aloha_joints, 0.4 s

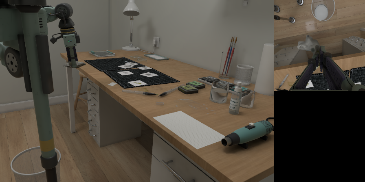R joints -71 98 59 139 -114 -98 -16, 525 -14 839, 10 -8 -99, 83 56 4, 2. Torso joints 498. Camera -454 -579 1101, 91 23 -34, 25 -97 4
[-1.244, 1.704, 1.035, 2.418, -1.998, -1.704, -0.282, 0.02, 0.498]

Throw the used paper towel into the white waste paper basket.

[-1.562, 1.675, 1.127, 2.438, -1.956, -1.709, -0.089, 0.04, 0.497]
